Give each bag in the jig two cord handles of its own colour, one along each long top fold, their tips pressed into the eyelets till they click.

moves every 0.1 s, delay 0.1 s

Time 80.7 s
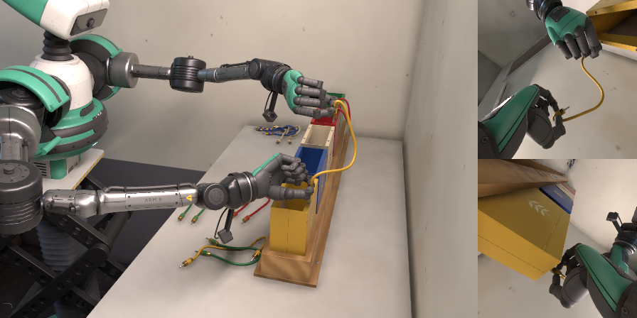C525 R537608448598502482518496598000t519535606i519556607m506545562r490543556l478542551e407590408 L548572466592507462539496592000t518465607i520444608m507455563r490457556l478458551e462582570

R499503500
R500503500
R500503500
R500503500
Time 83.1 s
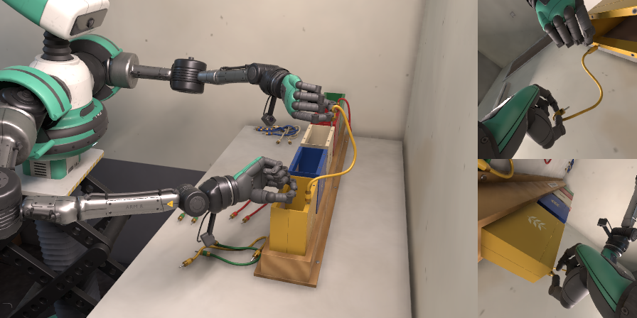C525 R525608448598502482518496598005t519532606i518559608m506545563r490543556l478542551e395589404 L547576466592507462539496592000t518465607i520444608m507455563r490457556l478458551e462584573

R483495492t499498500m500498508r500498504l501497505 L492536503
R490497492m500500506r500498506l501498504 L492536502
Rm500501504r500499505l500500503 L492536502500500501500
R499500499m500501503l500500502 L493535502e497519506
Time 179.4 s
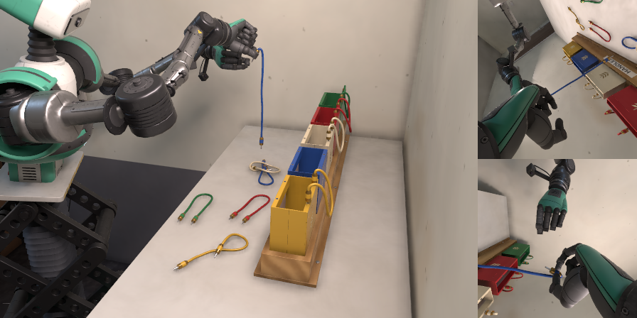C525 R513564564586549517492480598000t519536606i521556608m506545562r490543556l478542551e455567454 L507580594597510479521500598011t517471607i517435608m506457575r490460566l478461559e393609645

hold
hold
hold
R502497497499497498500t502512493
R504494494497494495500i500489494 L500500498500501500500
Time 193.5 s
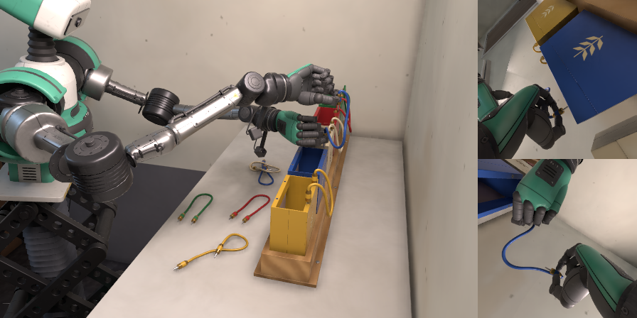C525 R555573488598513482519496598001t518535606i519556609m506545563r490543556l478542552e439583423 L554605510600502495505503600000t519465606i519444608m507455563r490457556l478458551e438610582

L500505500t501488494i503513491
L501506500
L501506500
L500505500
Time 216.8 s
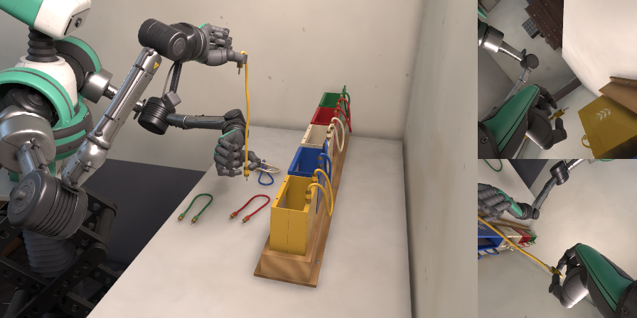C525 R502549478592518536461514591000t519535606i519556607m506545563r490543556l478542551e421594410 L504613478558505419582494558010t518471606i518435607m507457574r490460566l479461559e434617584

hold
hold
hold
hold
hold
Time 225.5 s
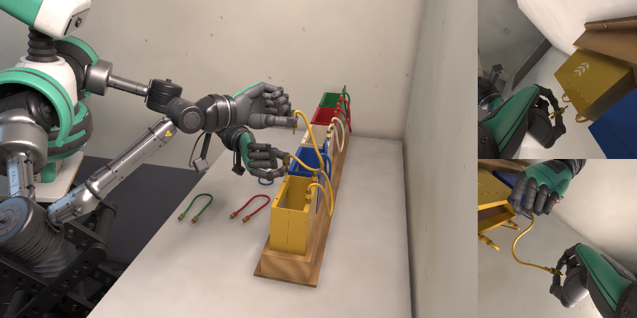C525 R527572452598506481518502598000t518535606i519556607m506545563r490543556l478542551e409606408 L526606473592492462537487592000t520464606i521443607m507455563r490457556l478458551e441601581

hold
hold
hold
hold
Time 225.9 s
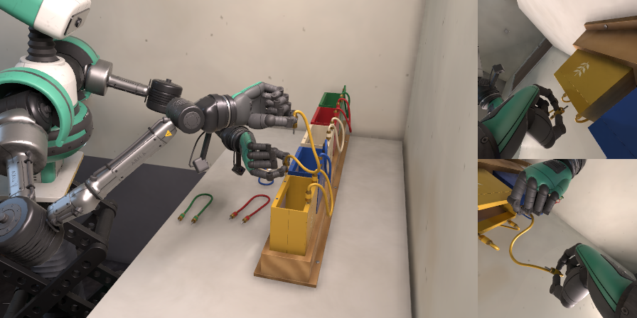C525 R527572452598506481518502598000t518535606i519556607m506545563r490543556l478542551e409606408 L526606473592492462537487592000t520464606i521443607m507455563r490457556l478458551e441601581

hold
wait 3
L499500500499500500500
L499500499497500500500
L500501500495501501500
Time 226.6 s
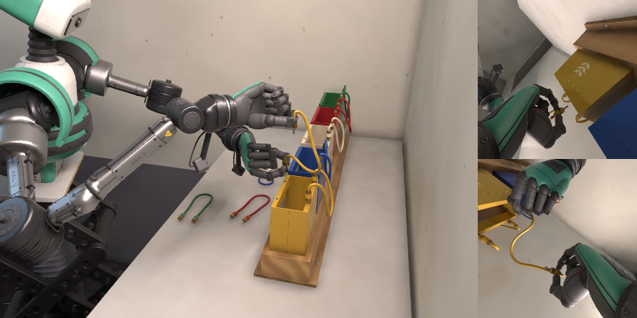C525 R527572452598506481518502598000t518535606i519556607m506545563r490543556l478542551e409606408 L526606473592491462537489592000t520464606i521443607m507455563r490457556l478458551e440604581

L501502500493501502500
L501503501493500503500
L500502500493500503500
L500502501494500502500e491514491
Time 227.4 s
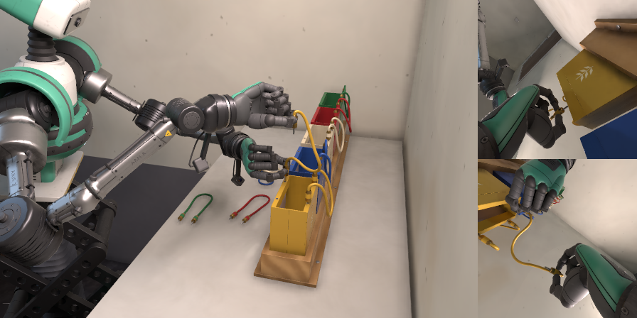C525 R527572452598506481518502598000t518535606i519556607m506545563r490543556l478542551e409606408 L526609473592491462539502592000t520464606i521443607m507455563r490457556l478458551e434616574

L501503500e499501499
L501503500t502489494i500513491e498502498
L500503500e498502498
L500504500e498503498
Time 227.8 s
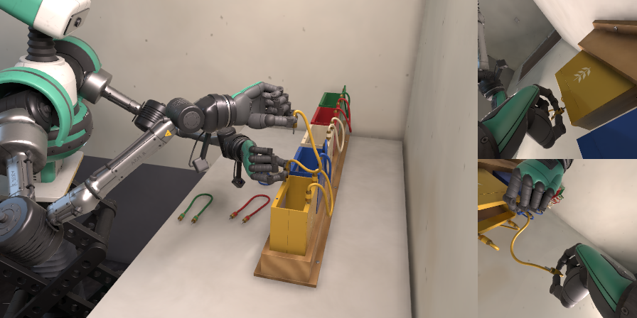C525 R527572452598506481518502598000t518535606i519556607m506545563r490543556l478542551e409606408 L527610473592490462539502592000t520464606i521444607m507455563r490457556l478458551e433617574

L500505500e497504497
L501506500e497505497
L501505500e497505497
L500505501e497504498
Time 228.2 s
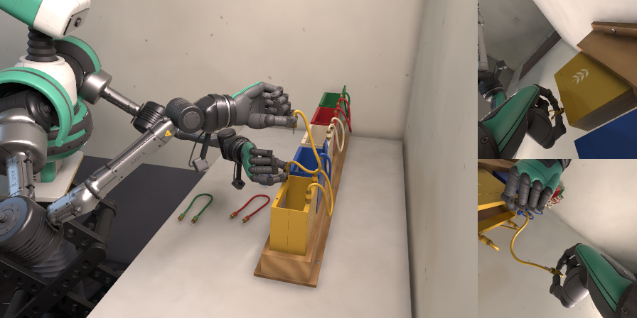C525 R527572452598506481518502598000t518535606i519556607m506545563r490543556l478542551e409606408 L527611473592490462539502592000t520464606i521444607m507455563r490457556l478458551e433618573

Le497503498
R501500500 L501504501
hold
Rt503513494
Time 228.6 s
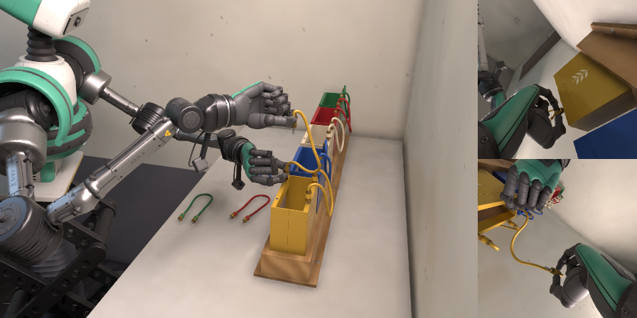C525 R527572452598506481518502598000t518535606i519556607m506545563r490543556l478542551e409606408 L527611473592490462539502592000t519464606i521444607m507455563r490457556l478458551e432619572

hold
hold
hold
hold
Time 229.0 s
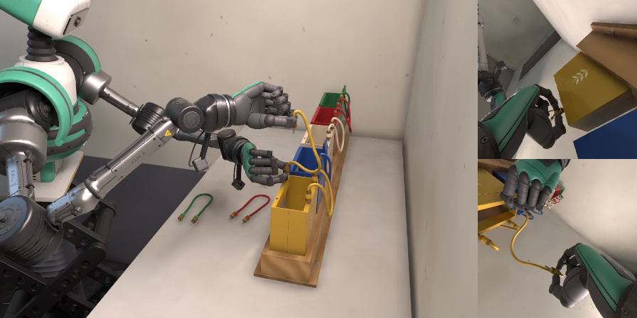C525 R527572452598506481518502598000t519535606i519556607m506545563r490543556l478542551e409606408 L527611473592490462539502592000t519464606i521444607m507455563r490457556l478458551e432619572

hold
hold
hold
hold
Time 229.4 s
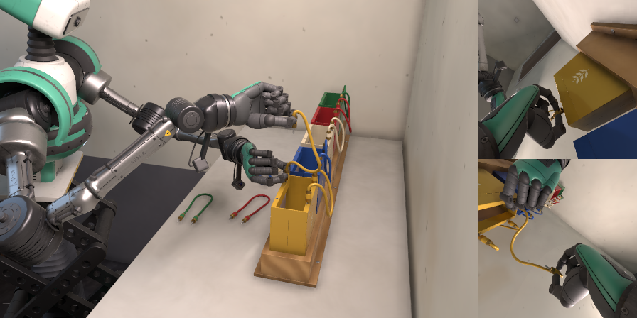C525 R527572452598506481518502598000t519535607i519556607m506545563r490543556l478542551e409606408 L527611473592490462539502592000t519464606i521444607m507455563r490457556l478458551e432619572

hold
hold
hold
hold
hold
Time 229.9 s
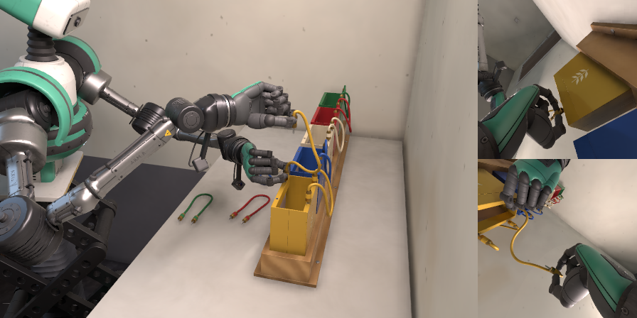C525 R527572452598506481518502598000t519535607i519556607m506545563r490543556l478542551e409606408 L527611473592490462539502592000t519464606i521444607m507455563r490457556l478458551e432619572

L501503500t501494498i500507496
L499502501t500499500i500501500
L491500505t500501500i500499500
R500502500 L482496510t500501500i500499500
R498509501 L473488517t500502500i500498499
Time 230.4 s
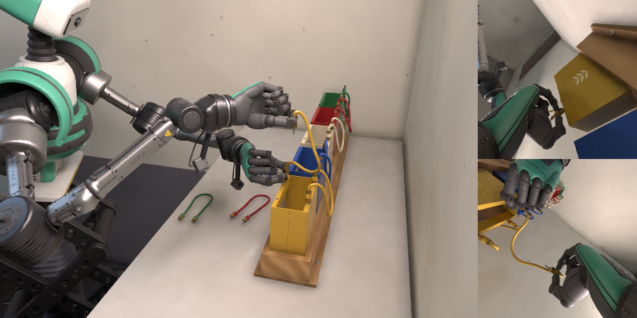C525 R528572452598506481518502598000t519535607i519556607m506545563r490543556l478542551e409606408 L524611474592491462538502592002t519465606i520442608m507455563r490457556l478458551e433618579

R495517503501501500500 L470480522t500506501i499493500m500501504r500502502l500501501
R493526503 L476479523t499505501i498493500m500502507r500502506l501502505
R492533503501500501500 L486480519t499503500m500502508r500500505l500501504e510464533
R493536502 L494484513m499500506r500501503l500501503e505475519
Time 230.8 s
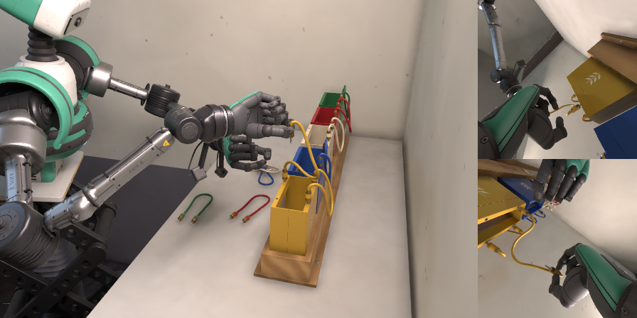C525 R525580453598506481519501598000t519535607i519556607m506545563r490543556l478542551e404612409 L514604482592490462538502592009t519470607i519436607m507457568r490459560l479460554e438604598

R493536502501500501500 L498488508i499500500m499500504r500500502l500500502e503484511
R493536503 L500492504t499501500r500500502e501493505
R494536503501500501500 L500498502m500500502r500500502l500500502e500499502
R496531502 Lr500500502e500499500
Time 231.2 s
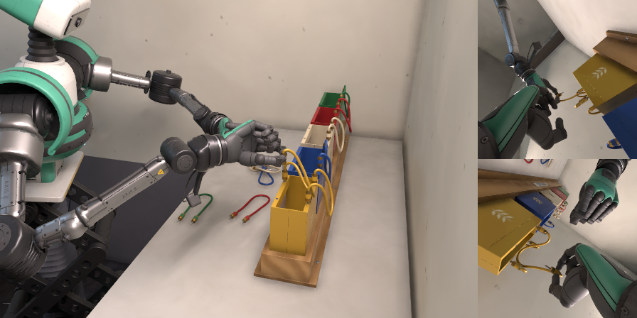C525 R523596454598507481519500598000t519535607i519556607m506545563r490543556l478542551e397619412 L513600485592490462538502592010t518471606i518435608m506457573r490459563l478460556e439599601

R497526501 Lr500500502l500500502
R498519501 Lr500500502
R499512500 Ll501500501
R500506500 Lr500501501
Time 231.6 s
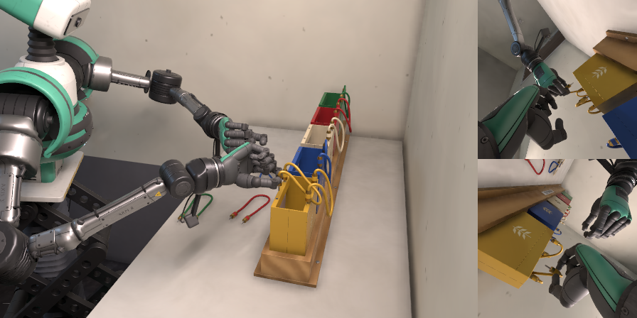C525 R522606454598508481519500598000t519535607i519556607m506545563r490543556l478542551e394621413 L513600485592490462538502592011t517471607i518435608m506457574r490459565l478460558e439599601

Ll501501501
Lr500500501
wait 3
R499500500
R498502499e498502501
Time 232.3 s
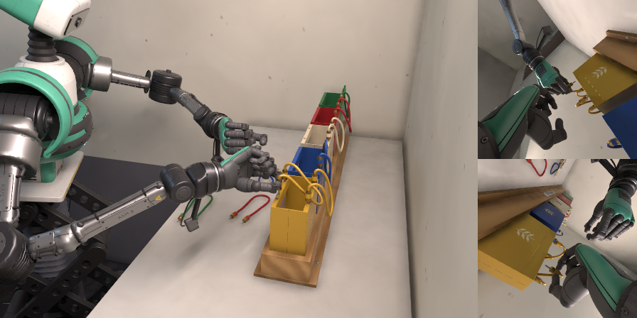C525 R522607454598508481519500598000t519535607i519556607m506545563r490543556l478542551e394621413 L513600485592490462538502592011t517471607i518435608m506457574r490460566l479461560e439599601

R497503498e496502501
R497503498
R499503499
R500504500
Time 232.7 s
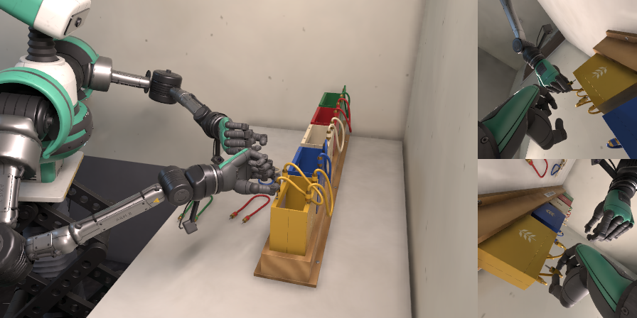C525 R521608453598508481519500598000t519535607i519556607m506545563r490543556l478542551e392621413 L513600485592490462538502592011t517471607i518435608m506457574r490460566l479461560e439599601

R501504500
R501503500
R500503500t500513493i502487491
R500503500
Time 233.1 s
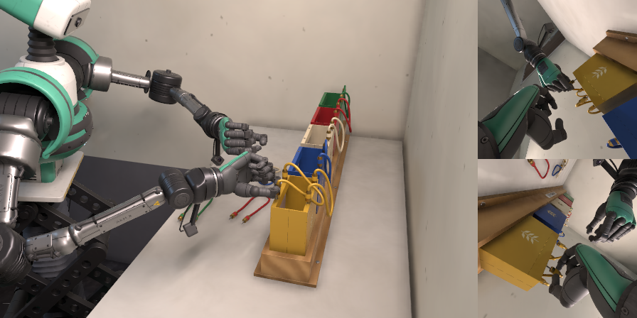C525 R521610453598508481519500598000t519535607i519556607m506545563r490543556l478542551e392621413 L513600485592490462538502592011t517471607i518435608m506457574r490460566l479461560e439599601

R500504500
R500505500
R500505500
R500504499
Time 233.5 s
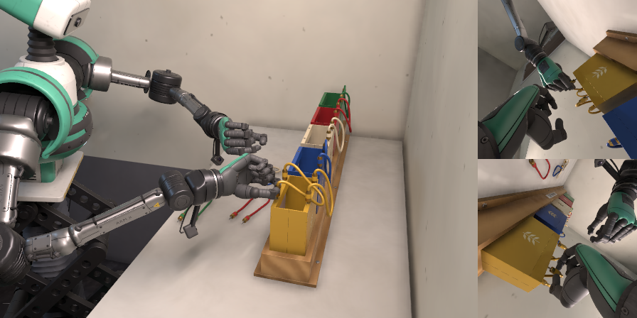C525 R521611453598508481519500598000t518535606i520556607m506545563r490543556l478542551e392622413 L513600485592490462538502592011t517471607i518435608m506457574r490460566l479461560e439599601

R500505499
hold
R500504500
hold
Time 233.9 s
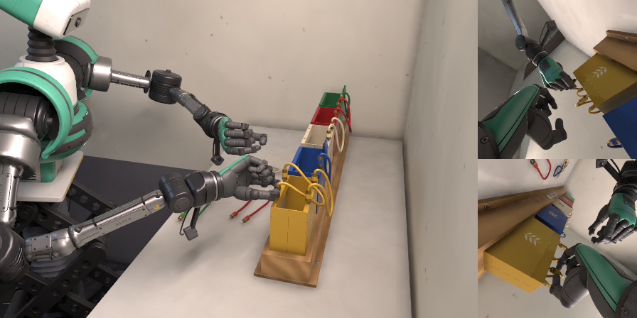C525 R521611453598507481519499598000t518535606i520556607m506545563r490543556l478542551e392621413 L513599486592490462538502592011t517471607i518435608m506457574r490460566l479461560e439599601

hold
Rt501508497i501491495 L502500510500499501500
R499501500t500501499i500498499 L503500523500497502500
R492496504t500499500i500501500 L504500538501494503500
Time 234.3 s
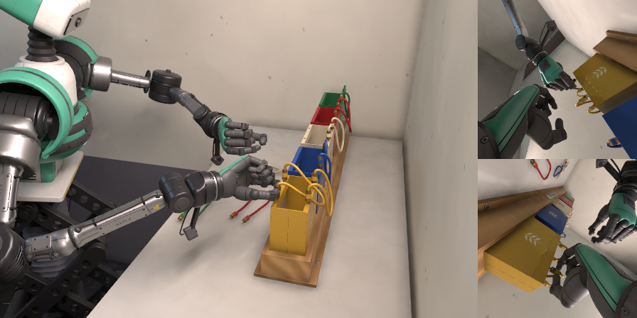C525 R521611453598508481519499598001t518535607i520556607m506545563r490543556l478542551e392622413 L513600488592491463537503593011t517471607i518435608m506457574r490460566l479461560e438598605

R484488509500499501500t500499500i500501500 L504501548501493503500
R479474515498497504500t500498500i500502500 L505500553501492504500
R480465520495494508500t500496500i499506500m500499502r500499502l500499501 L504500553501492504500
R484465521492491511500t500495501i499507500m500498506r500498504l500499503 L505499553502491504500
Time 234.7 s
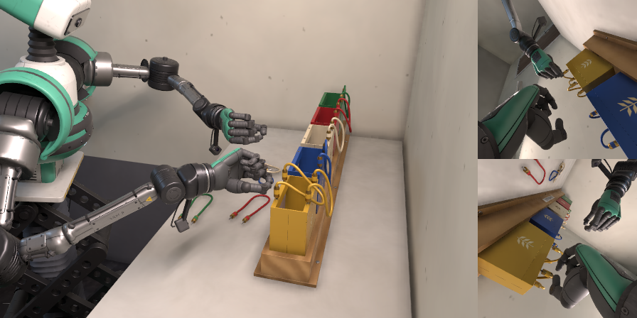C525 R514605458598512484516502599004t518533607i519558608m506545563r490543556l478542551e391620411 L515600508596496473528503596011t517471607i518435608m506457574r490460566l479461560e433588620

R488471521492489513500t500497500i499506500m500498507l501498506 L506501553502491504500
R491476523492488514500i499503500m500499507r500499506 L506501553501492504500
R491480525492489514500m500500505l500500502 L505501552501492504500
R492487524492490512500m500500504r500500504l500500502e521448489 L505501546501493503500
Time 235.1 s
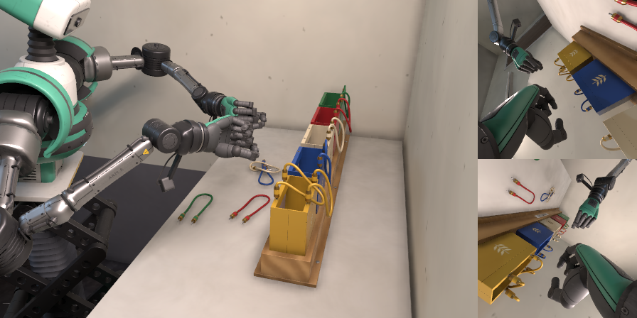C525 R509594468596528497499515599010t518529607i518565608m506543571r490541562l479539556e401600404 L517600531599502484516503599011t517471607i518435608m506457574r490460566l479461560e424582632

R493493521493492510500e519463496 L504500538501494503500
R494497519495493510500r500500502e522488504 L503501534501495503500e485488514
R494502522494491511500l500500502 L504500540501494503500
R494507528493489512500 L506500547501492503500
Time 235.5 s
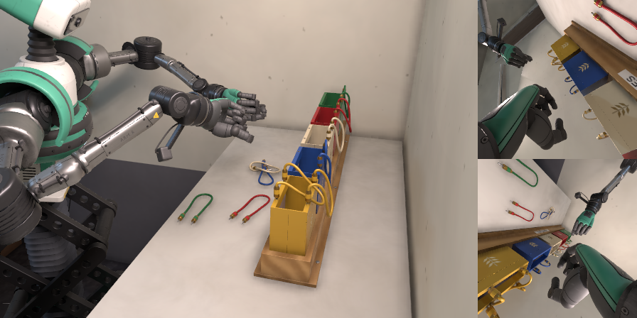C525 R506592477590543504485523596010t518529607i518565608m506543574r490541565l478539558e410593405 L518601548600506493507502600011t517471607i518435608m506457574r490460566l479461560e417577639

R494513529491488513500r500500501l501500501 L505501544501493503500
R494517528491488513500l501500501 L504500535501495502500
R494521524491489514500 L503500524501496502500
R495524521491489514500 L502500516
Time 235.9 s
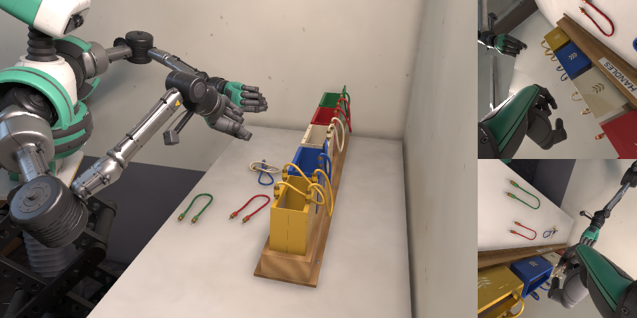C525 R503599489579560512463530588010t518529607i518565608m506543574r490541566l479539559e425600414 L520601565600510502498500600011t517471607i518435608m506457574r490460566l479461560e410575644

R496525518492489514500 L501499508500498501500
R496526518492489514500 L500500503
R496527517491489514500
R496529516491489513500e520501521
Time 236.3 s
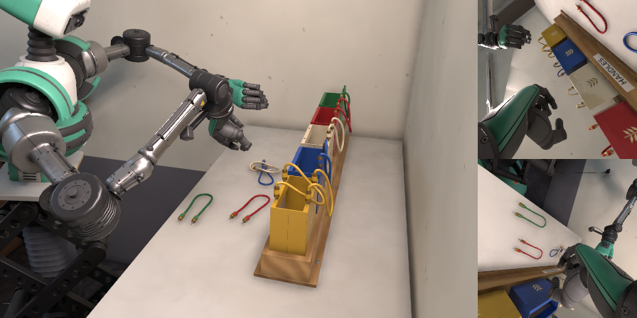C525 R501610497563576515444531577010t518529607i518565608m506543574r490541566l479539560e435603424 L521601568599511504496500600011t517471607i518435608m506457574r490460566l479461560e410574644

R497529514492489513500e519499520
R498529513492489514500
R498530513491489514500
R498531513491489513500
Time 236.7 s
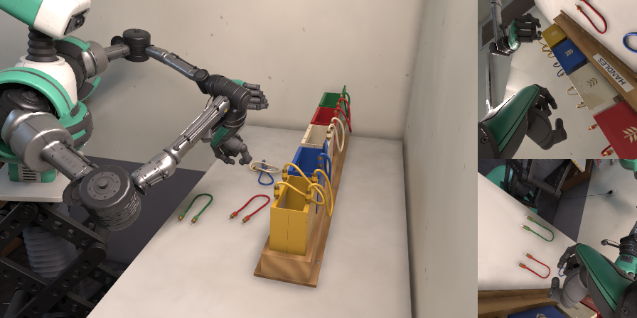C525 R499624503544589514426527562010t518529607i518565608m506543574r490541566l479539560e443603434 L520601568599511504496500600011t517471607i518435608m506457574r490460566l479461560e410574644

R498531512491489513500
R498531511491489514500
R498531510491489514500e515496529
R498532509492489513500e515490527
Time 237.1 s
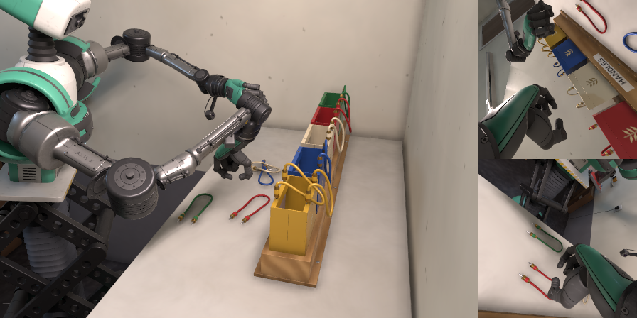C525 R497637508523597507413518546010t518529607i518565608m506543574r490541566l479539560e449604447 L520601568599511504496500600011t517471607i518435608m506457574r490460566l479461560e410574644

R499527507493491511500e512488524
R499521504494493509500e510491521
R500514502496495506500e506495516
R500509501498497503500
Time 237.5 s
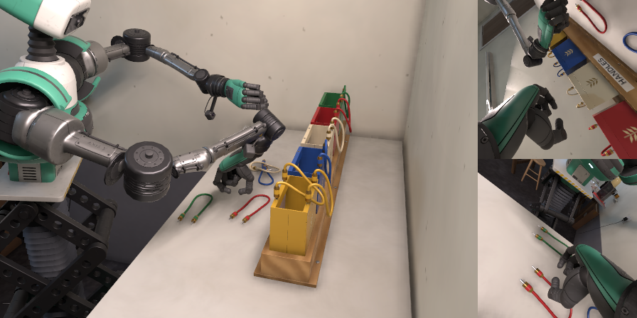C525 R496649511507600499406507533010t518529607i518565608m506543574r490541566l479539560e453600456 L521601568599511504496500600011t517471607i518435608m506457574r490460566l479461560e410575644

R500504501499499501500
hold
hold
hold
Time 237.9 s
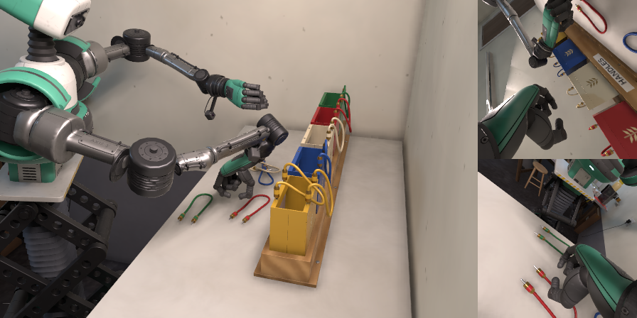C525 R496650511506600498405506532010t518529607i518565608m506543574r490541566l479539560e454600457 L521601568599511504496500600011t517471607i518435608m506457574r490460566l479461560e410574644

hold
R500504496499505499500
R500510493499510497500
R499515492498515496500
R498518493498516496500
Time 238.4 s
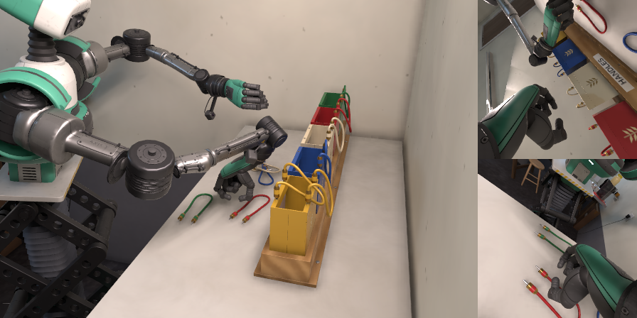C525 R496653509508600496409509540010t518529607i518565608m506543574r490541566l479539560e452603452 L521601568599511504496500600011t517471607i518435608m506457574r490460566l479461560e410574644

R499518495499510498500
R500516497500504499500
R500512499
R500509500
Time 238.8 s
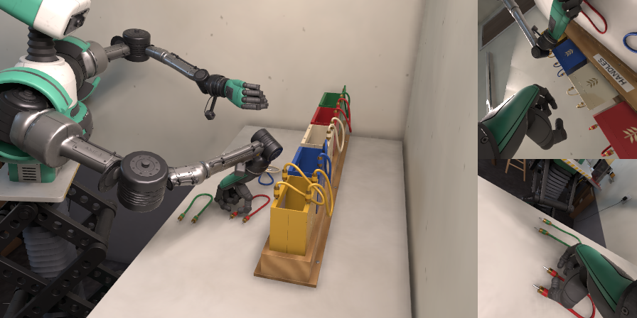C525 R496660507510599493415512552010t518529607i518565608m506543574r490541566l479539560e450606450 L521601568599511504496500600011t517471607i518435608m506457574r490460566l479461560e410574644

hold
hold
hold
Rt500502500i500499502
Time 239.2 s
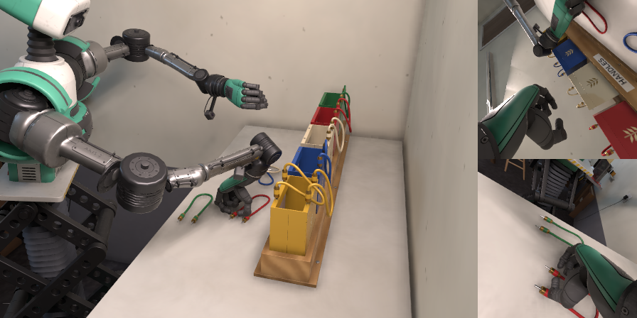C525 R496661507511599494415512552010t518529607i518564607m506543574r490541566l479539560e450606450 L520601568599511504496500600011t517471607i518435608m506457574r490460566l479461560e410574644

Rt500505500i500497502
R500501499i500496501
Rt500504500i500496501
Ri500495500
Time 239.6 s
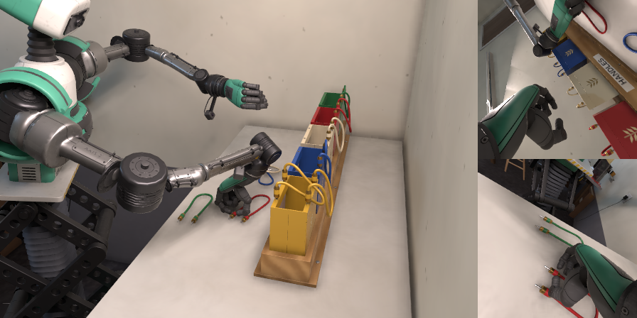C525 R496661507510599494415512552004t518533607i518561608m506543574r490541566l479539560e450606450 L520601568599511504496500600011t517471607i518435608m506457574r490460566l479461560e410574644

Ri501495500
R500501499t500502499i501495500
Rt500499499i500499500
Rt500502497i500498498m500500498r500500498l500500498
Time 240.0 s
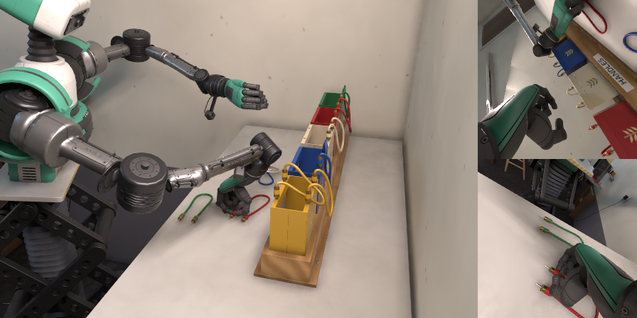C525 R496661507510599494415512552001t518534607i519557608m506543574r490541566l479539560e450606450 L520601568599511504496500600011t517471607i518435608m506457574r490460566l479461560e410574644

Rt500505497i500496497m500500497r500500497
Rm500500497l501500497
Rt501506498i501495498m500500497r500500497
Rm500500497r500500497l501500497
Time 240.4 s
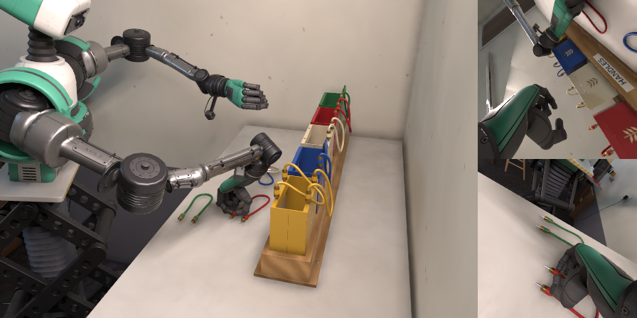C525 R496661507510599493415512552000t518535605i519557607m506543571r490541563l479539557e450606450 L521601568599511504496500600011t517471607i518435608m506457574r490460566l479461560e410574644

Rm500500497
R500500500i501494498m500500497r500500497l500500498
Rt501506498i501493497m500500497l500500498
R500497500t501511495i502489494m500500497r500500497
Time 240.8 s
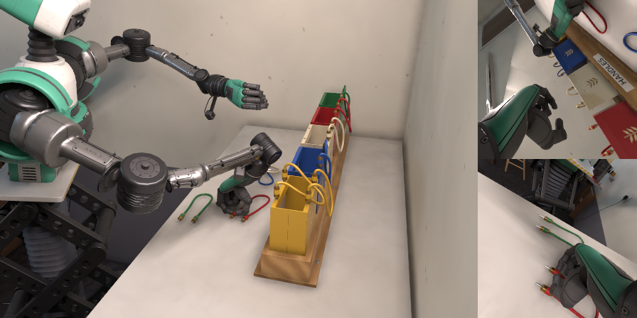C525 R496661507510599493415512552000t518535606i519557608m506543567r491540560l479539554e450606450 L520601568599511504496500600011t517471607i518435608m506457574r490460566l479461560e410574644

R500493500t501513493i502488492l500501498
R501486500501500499500t502514493i503487492m500501498r499501498
R501479501502500499500m500501498
R502469503504501496500i500486491l500501499
